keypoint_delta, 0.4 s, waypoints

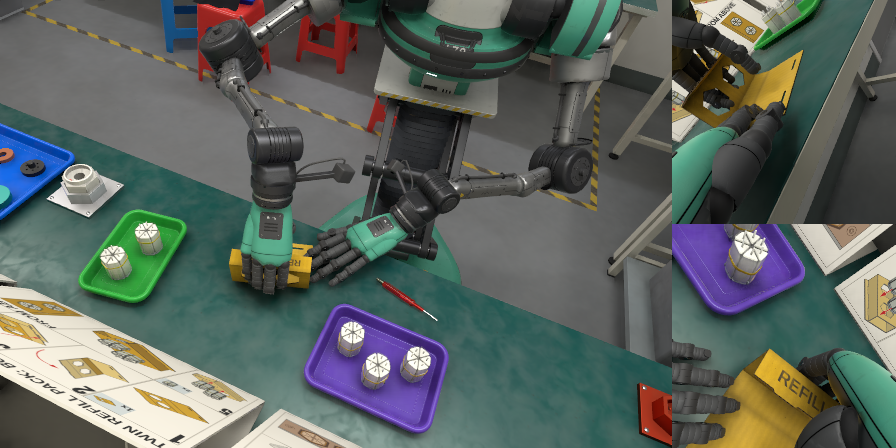R -28 632 453, 0 96 29, -2 29 -96, 61, tips 15 9 124, 21 84 125, 4 87 126, -12 85 122, -27 86 109. L 101 706 508, -20 97 -11, 88 23 41, 30, tips 55 -104 74, 27 -144 95, 5 -154 101, -18 -145 97, -39 -121 88. Base. Camera 1470, 8 75 65, 99 -11 0

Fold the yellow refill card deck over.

R499483557501530438501488440t499500500i500500500m500495499r500500500l500499500 L496514496505497505530509516t500500500i500501503m499528523r500500500l500501500 B500500500
